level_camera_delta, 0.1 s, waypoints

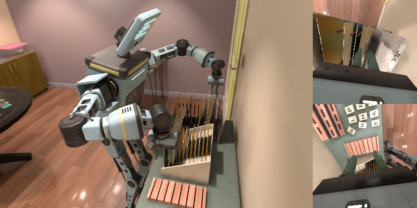R -2 610 622, 1 100 1, -96 1 27, 50. L 387 679 1330, -4 100 2, 96 5 -27, 17. Base. Camera 1686, -2 49 87, 100 5 0

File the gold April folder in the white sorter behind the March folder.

R500500500500500501500 L500500500500500501483 B500499500
